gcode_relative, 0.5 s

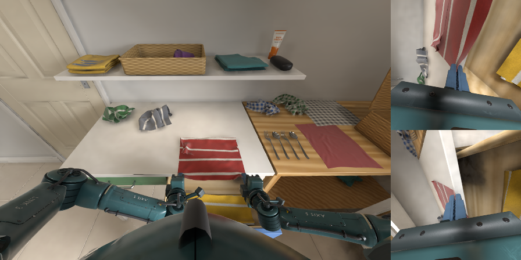R 421 -218 832, 87 0 -50, -50 -1 -87, 2. L 423 66 831, 87 1 -49, -49 -1 -87, 2. Base. Head 0 43. Camera 112 0 1404, 73 0 -68, 0 -100 0

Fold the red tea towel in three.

T1 G91 G1 X-31.7 Y-0.6 Z9.0 A-0.1 B9.7 C-0.3 S0.0
T2 G91 G1 X-30.9 Y-1.2 Z9.6 A0.0 B9.5 C0.4 S0.0
